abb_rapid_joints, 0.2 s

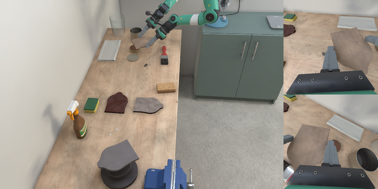R joints -45 -12 93 -37 -43 -130, 323 -20 1005, 75 16 -65, 23 -97 2, 0. L joints -36 -22 101 -41 -44 -123, 297 117 1005, 76 0 -65, -1 -100 -2, 0. Torso joints 538. Base. Camera 561 1567 1954, -10 -72 -69, -98 19 -5
T_ROB_R: MoveAbsJ [-44.7,-11.6,93.0,-37.0,-42.9,-130.0], vmax, fine, tool0;
T_ROB_R: g_MoveTo 0.0;
T_ROB_L: MoveAbsJ [-36.3,-22.3,101.2,-40.9,-43.6,-123.3], vmax, fine, tool0;
T_ROB_L: g_MoveTo 0.0;
Set_torso [538.2];
Set_base [0.0,0.0,0.0];

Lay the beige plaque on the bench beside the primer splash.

T_ROB_R: MoveAbsJ [-44.9,-11.5,93.0,-36.4,-42.1,-130.1], vmax, fine, tool0;
T_ROB_L: MoveAbsJ [-36.0,-22.2,101.3,-40.1,-42.6,-124.0], vmax, fine, tool0;
Set_base [49.7,29.0,4.8];
